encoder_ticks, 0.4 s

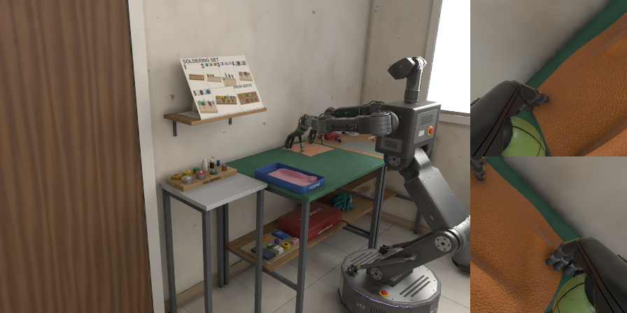R joints 83 14 -95 36 -96 52 -166, 696 -159 21, -14 -4 -99, 97 20 -14, 70, tips 15 4 124, 21 89 126, 4 89 125, -13 90 121, -28 91 109. L joints 79 0 -87 34 60 -55 40, 698 40 18, -5 2 -100, -100 4 5, 96, tips 15 10 124, 21 -102 125, 4 -107 125, -13 -103 122, -28 -101 104. Torso joints 363. Base. Camera -853 1781 711, 74 -59 -31, -62 -78 0
2988,2210,970,2462,954,2643,154,70,15,4,124,21,89,126,4,89,125,-13,90,121,-28,91,109,2946,2052,1056,2434,2728,1425,2499,96,15,10,124,21,-102,125,4,-107,125,-13,-103,122,-28,-101,104,363,0,0,2048

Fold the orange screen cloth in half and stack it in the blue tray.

2985,2206,972,2452,958,2645,147,74,15,4,124,21,89,125,3,97,125,-13,90,121,-28,91,108,2939,2121,1020,2585,2628,1450,2640,96,15,9,124,21,-103,126,5,-106,125,-13,-104,122,-28,-103,104,363,0,0,2048
